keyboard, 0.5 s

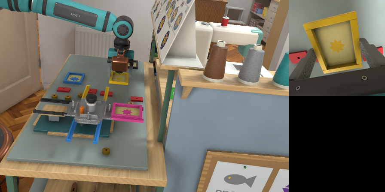R -53 532 1198, 0 100 1, 100 0 2, 83. Camera 620, 5 46 89, 99 -11 0

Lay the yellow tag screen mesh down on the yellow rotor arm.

> a55 r8 s114 x10
